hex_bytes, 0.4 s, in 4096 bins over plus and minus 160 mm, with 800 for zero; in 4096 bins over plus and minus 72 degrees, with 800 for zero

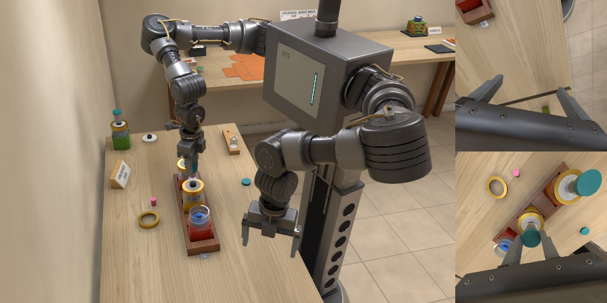R -107 771 1022, 0 100 0, 33 0 94, 36. L 114 740 660, 0 100 0, 96 0 -29, 110. Base. Camera 1832, 1 57 82, 100 -1 0

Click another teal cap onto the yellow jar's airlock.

8007DE8A8800800800C3F800800800800800800000800800800
